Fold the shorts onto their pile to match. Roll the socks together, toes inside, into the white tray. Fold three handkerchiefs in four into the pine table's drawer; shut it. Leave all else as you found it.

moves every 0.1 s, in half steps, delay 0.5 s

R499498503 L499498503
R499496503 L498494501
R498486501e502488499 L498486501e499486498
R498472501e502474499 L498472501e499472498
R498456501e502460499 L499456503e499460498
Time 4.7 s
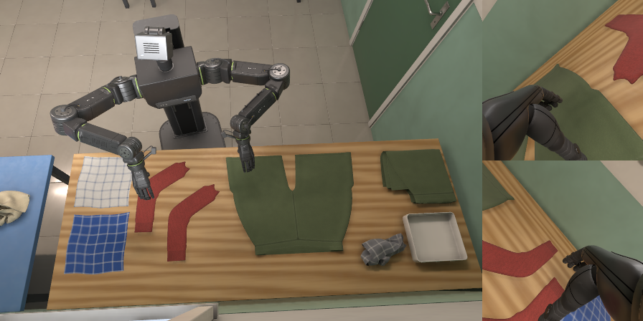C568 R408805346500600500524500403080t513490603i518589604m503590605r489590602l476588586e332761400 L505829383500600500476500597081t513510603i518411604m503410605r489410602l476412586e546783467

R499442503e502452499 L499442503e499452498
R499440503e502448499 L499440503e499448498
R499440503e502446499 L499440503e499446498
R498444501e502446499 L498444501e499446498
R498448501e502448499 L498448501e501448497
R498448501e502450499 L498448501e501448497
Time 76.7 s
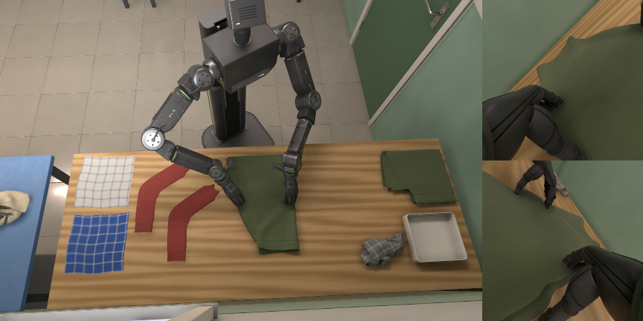C568 R496856351505600494570492429080t512491603i518589604m503588606r489588602l477586587e414778389 L556855352500600497496503600081t513507603i518413605m503412605r490412603l477415587e580803447

R506502499t499515503i499496501m500498500r500495500l500495502 Li500501500r500499500l500501500
R506502499t500529502i499488502m500495500 Lt499491502i500503501m500503501r500505500l500503502
R505504497496500498500t501545498i499480502m500490500 L501504502497500499500t500479502i500510502m500506501r500507500l500504502
R505504497t502551494i500478501m500489500r500499500 Lt501464500i500518502m500510501
R506508494t503544490i500482499m500490500r500497500l500501500 Lt502452494i499523501m500513500
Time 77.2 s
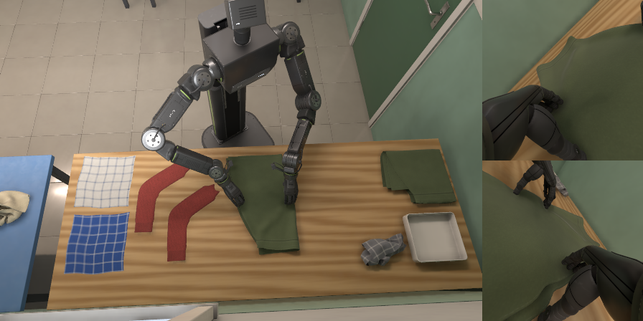C568 R497855350506600494570491429080t514491603i518585606m503584605r489585602l477585587e415778388 L556855352500600497496503600079t513507604i518416605m503416605r490415602l477417588e580802447

R506506494t503530485i500478493m500481497r500492500l500497501 Lt503458491i499519499m500511499r499502500l500502501
R503504498498500497500t502515491i500478493m500480497r500488500l499493501 L503508501t503469488i500517496m500512499r499504500l500503501
R500504500t500503499i500484495r500491500l499494501 Lt501490494i500510497m500507499
R501502502t498488507i500497499m500498501l500497500 Lt500506501i500503498m500503500r500505500l500503501
R502502499498502501500t497472510i500505500m500504501r500495500l500495500 Lt498521504i500498499m500503500r500510500l500509501
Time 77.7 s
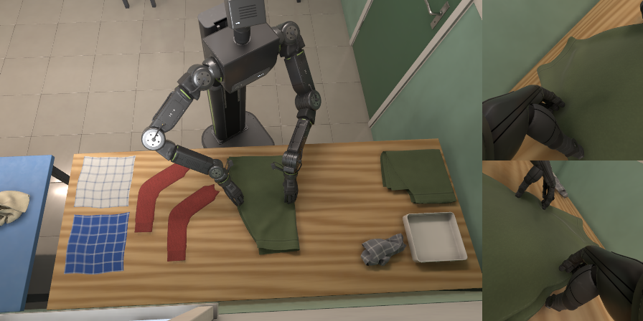C568 R497855350506600493570491429036t513523605i517568608m503575605r489580602l477578591e415778388 L556854352500600496496504600060t512496606i518425607m503421605r490421602l477420590e580803447

R503502498498502501500t497467509i500510500m500508501r500498500l500496500 Lt498525505i500494500m500501501r500508500l500507501
Rt498476505i500507501m500505501r500495500l500494500 L503502505500500500500t498525503m500502500l500506500
R502502499499500498500t499481502i500508501m500505501r500498500l500498500e500510504 Lt499522501i500493500m500500501r501500500l500498500
Rt499481502i500505501m500504501r500499500l500501500e499512506 Lt499520500i500493500m500499500r500498500l500498499
R500504500t499479501i500505500m500506500r500503500l500505500 Li500498500r500499500l500497500
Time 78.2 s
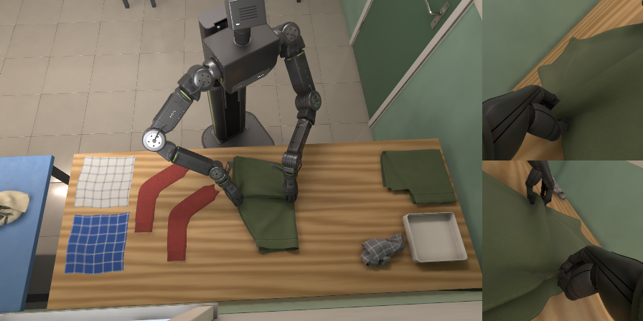C568 R498856349509599492570488429000t515546596i517556605m503558604r489569602l476571592e415779388 L556855351500600495496505600012t514461600i517440606m503433605r489426602l477424591e580803447

Rt499477501m500506500l500504500 Lt500514499i500498500m500498500r500498500
R500506500i500499500m500501500r500501500l500502500 Li500501500m500499500r500500499l500501500
R500506500498500501500t499477500i501500500r500502500 Lt500497501i500501500
Rt499478499i501500500r500501500 Lt500494501
Rt499478499i500501500
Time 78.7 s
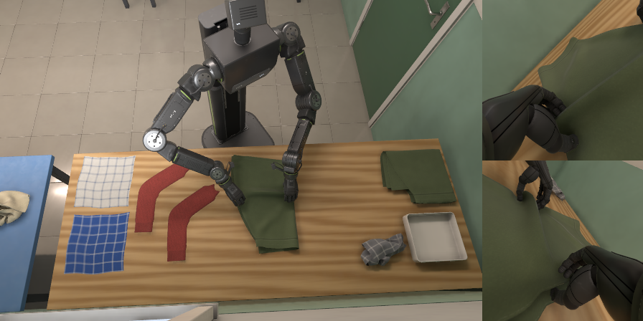C568 R499855348509599491569487429029t513523603i517565606m503565605r489564602l477566592e415780389 L556855352500600495496505600044t513489604i517432605m504433606r490433602l477430592e581803448

Rt498480499 Li500501500m500501500r500500501
Rt499500500i499496499m500498499r500495500l500495500 Lt500494500
R497510502499500498500t500517498i499490499m500495499r500494500l500494500 Lt500494500
Rt501532492i500483497m500491498 Lt500494500
Rt502535489i500482496m500490498r500496500l500496500 Lt500497500i500501500r500502500l500502500
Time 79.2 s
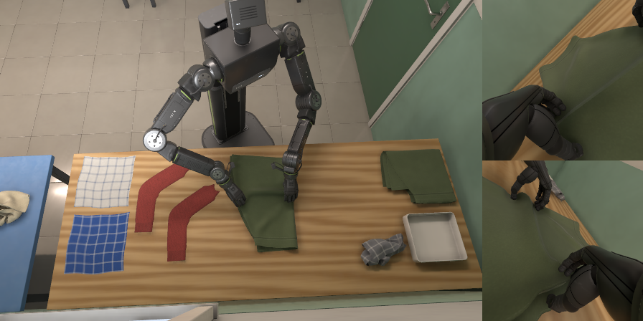C568 R500855347509599490569487429042t514513604i518567605m503568605r489568602l477570592e415780389 L556855352500600495496505600054t513498604i517431605m504432605r490432601l477431592e581803448

Rt501520494i500488497m500491498r500493500l500493500 Lt501484499i500508499m500505499r500506500l500506500
Rt500501501i500495500m500493500r500491500l500490500 Lt502472496i500514498m500508499
Rt499492505i500498501m500496501r500491500l500491500 Lt502469494i500515497m500508498r500505500l500505500
Rt499491504i500499501r500493500l501493500 Lt501480496i500510498m500508499r500506500l500506500
Rt499492503m500498501r500494500l501495500 Lt500495500i500505500m500507500r500509500l500508500
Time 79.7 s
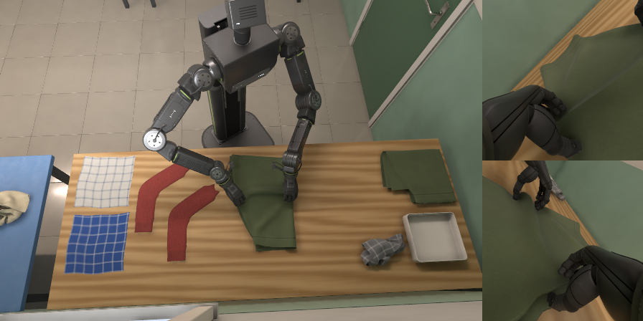C568 R499855348509599491569487429026t514522603i517558604m503563604r489563602l476564592e415781389 L556855352500600495496505600050t513495604i517432605m504432605r490432602l477431592e581803448

Rt499494502i500500501l500496500 Lt499504502i500502501r500508500l500508500
Rt499494502i500501501r500497500 Lt499505502r500507500l500506500
Rl500498500 Lt499505501m500504500r500505500l500505500
Rr500498500 Lt499505501r500504499
Rl500499500 Lt499504501r500504499
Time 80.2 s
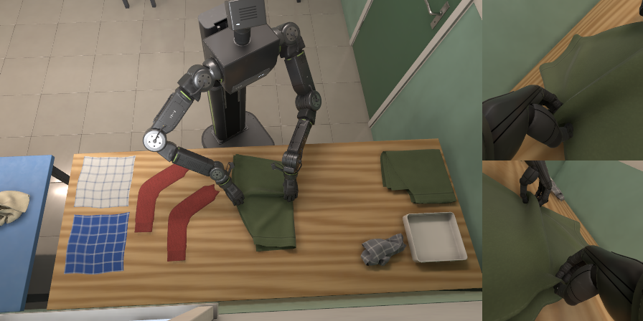C568 R499856347510599490569486429006t514533601i518550604m503554604r489552602l476553592e415781389 L556855352500600495496505600014t514469601i517445603m504440604r490439602l477438592e581803448

Rt499495501 Lt499504501l500501500
Rt499494502 Ll500501500
Lt499504501
Li500500501
R498498504501502502500t499491502i500505501m500503501r500505500l500504501
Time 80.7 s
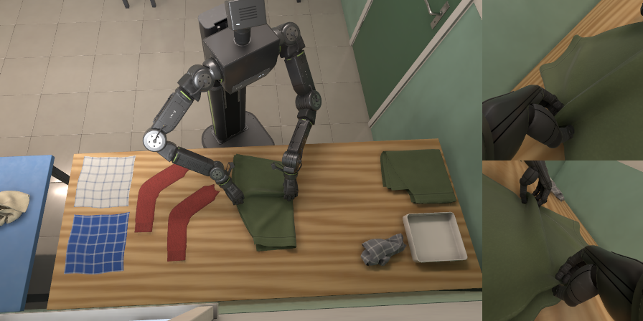C568 R500855347510599490569486429008t513530602i517549604m503553605r489547602l477549592e415781389 L556855352500600495496505600016t514474603i518447604m504445605r489448602l477448592e581803448

R499492506501504502500t499494502i500504501m500501501r500506500l500506500
R497486507502506503500t499488501i500510500m500507500r500512500l500513500 Lr500502500l500501500
R499482506502506503500t500495501i500504500m500501500r500507500l500507499
R499480506502510503500t500491500i500507500m500506499r500509500l500509499
R501482506501516502500t500499500i500502500m500501500r500503500l501502499
R504486507503520501500t500494500i500507500m500507500r500507500l501507500
R505490509503520501500t500499500i500501500m500502500r500502500l500501500
R507492507503518501500t500494500i500506500m500507500r500506500l500506500
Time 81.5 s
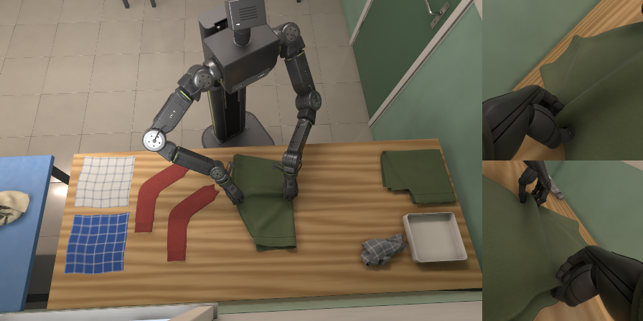C568 R499854348509599491568487428021t512522604i517556605m503557605r489555602l476557592e415780389 L556855352500600495496505600017t513476603i517447605m504445605r489450602l476450592e581803448

R509492506501516502500t500498500i500501500m500501500r500501500l500501500
R510494508502516503500t500493500i500507500m500507500r500507500l501505500e512518500
R512494509502518503500t500498500i500502500m500501500r500502500l500503500e514526503
R512496509504520502500t500493500i500507500m500506500r500507500l500507500e515542512
R515496509504520502500t500499500i500501500m500501500r500501500l500504500e518544510
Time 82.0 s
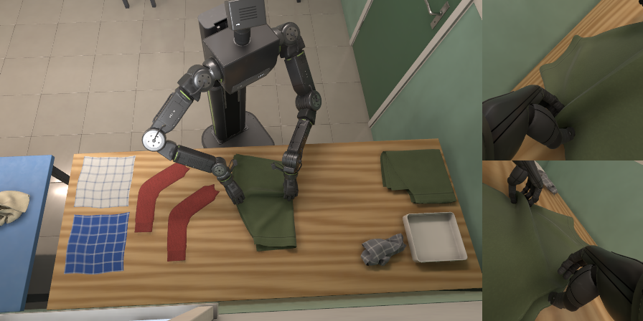C568 R499851349507599492559489420032t512517604i517562605m503562605r489562602l477564592e415781389 L556855352500600495496505600017t513476603i517447605m504445605r489451602l476450592e581803448

R527496514504518500500t500493500i500506500m500507500r500506500l500506500e530506479
R521498511503516501500t500490500i500510500m500510500r500510500l500508498e539450445
R511498507501518502500t500484500i500515500m500516500r500516500l500511496e544418431
R498500504501518502500t500486499m500514500r500514499l500510496e544416438
R498500504501524502500t501499500i500501500m500501500r500501499l500501500e545438451
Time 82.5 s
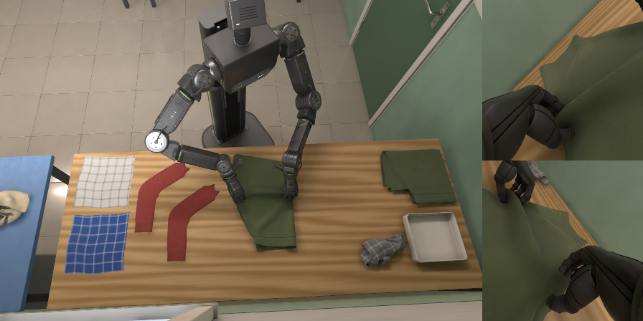C568 R501850350504600493548492413045t512510604i518569605m503568605r489569603l477571592e418787390 L556855352500600495496505600017t513476603i517447605m504445605r489451602l476450592e581803448

R505502509502530503500t501499500i500501500m500501500r500501499l500502499
R511506510502534503500t500495499i500506499m500505500r500505500l500504498
R512510509504526502500r500506500
R508514505503516501500t500495499r500505500
R502518503
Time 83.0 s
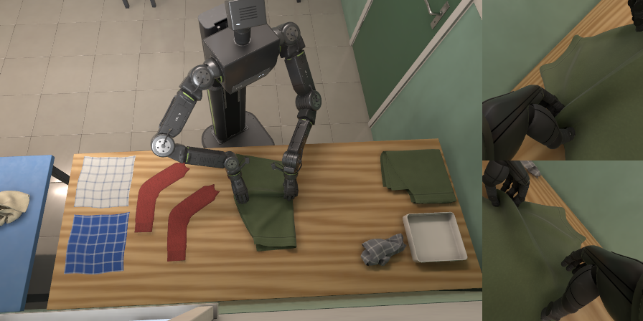C568 R504850352503600494536493407077t512494604i518584605m503585605r489585602l477584588e426775379 L556855352500600495496505600017t513476603i517447605m504446605r489451602l476450592e581803448

R500520504
R502518503
R501514502
R501508502
hold
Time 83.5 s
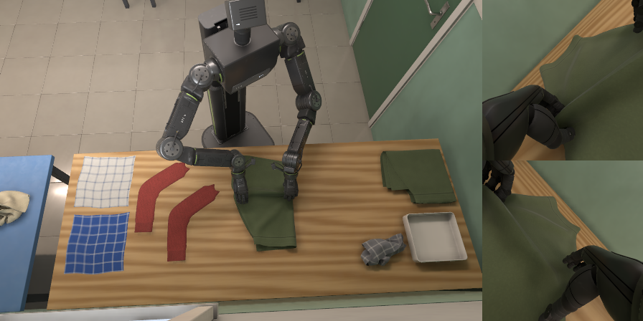C568 R506852353501600496518496402080t512490603i518589604m503589606r489589602l477587586e433776376 L556855352500600495496505600017t513476603i517447605m504446605r489451602l476450592e581803448

hold
Rt501502501i500498501m500498500r500499500l500499500
R499504503498500501500
Rt501503501i500499500m501500500r500496500l500498501
Rt501515503i500495501m500497500r500495500l500498502
